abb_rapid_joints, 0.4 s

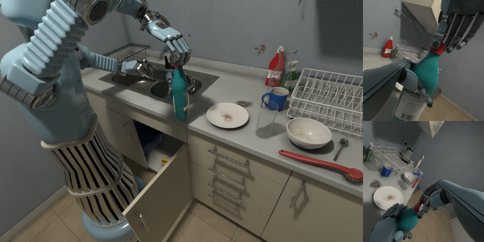R joints 136 34 -102 92 -87 99 -59, 533 -23 1165, -2 -1 -100, 69 -73 0, 31, tips 16 66 127, 25 113 128, 6 113 128, -11 106 123, -28 108 106. L joints 38 47 -36 124 27 -38 101, 528 -38 1038, -5 -90 -42, -99 9 -7, 67, tips 16 -43 128, 24 -126 128, 6 -127 128, -11 -129 123, -28 -129 107. Torso joints 380. Camera 448 -744 1450, 8 77 -63, 98 -17 -8
T_ROB_R: MoveAbsJ [135.5,33.6,-102.4,92.0,-87.3,99.1,-59.0], vmax, fine, tool0;
T_ROB_R: g_MoveTo 30.5;
T_ROB_R: Set_thumb [15.9,66.0,127.2];
T_ROB_R: Set_index [24.8,113.3,127.5];
T_ROB_R: Set_middle [6.2,112.9,127.6];
T_ROB_R: Set_ring [-11.0,106.2,122.6];
T_ROB_R: Set_little [-28.1,108.4,105.9];
T_ROB_L: MoveAbsJ [37.7,47.0,-36.5,124.1,27.4,-38.2,100.9], vmax, fine, tool0;
T_ROB_L: g_MoveTo 66.7;
T_ROB_L: Set_thumb [15.6,-43.4,128.5];
T_ROB_L: Set_index [24.1,-125.8,127.6];
T_ROB_L: Set_middle [6.0,-127.4,128.3];
T_ROB_L: Set_ring [-11.3,-129.1,123.4];
T_ROB_L: Set_little [-27.6,-128.5,106.7];
Set_torso [380.3];

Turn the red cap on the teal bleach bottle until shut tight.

T_ROB_R: MoveAbsJ [138.9,24.1,-111.3,78.3,-75.2,102.5,-53.6], vmax, fine, tool0;
T_ROB_R: g_MoveTo 15.6;
T_ROB_R: Set_thumb [16.9,73.2,126.0];
T_ROB_R: Set_index [23.8,105.0,126.3];
T_ROB_R: Set_middle [6.3,107.2,126.8];
T_ROB_R: Set_ring [-11.0,106.0,122.6];
T_ROB_R: Set_little [-28.0,108.2,105.9];
T_ROB_L: MoveAbsJ [37.6,47.0,-36.4,124.2,27.3,-38.2,100.9], vmax, fine, tool0;
T_ROB_L: g_MoveTo 52.1;
T_ROB_L: Set_thumb [15.8,-56.3,129.0];
T_ROB_L: Set_index [23.7,-112.9,126.7];
T_ROB_L: Set_middle [6.1,-120.4,127.7];
T_ROB_L: Set_ring [-10.6,-125.5,123.5];
T_ROB_L: Set_little [-26.9,-125.8,107.4];
Set_torso [381.4];
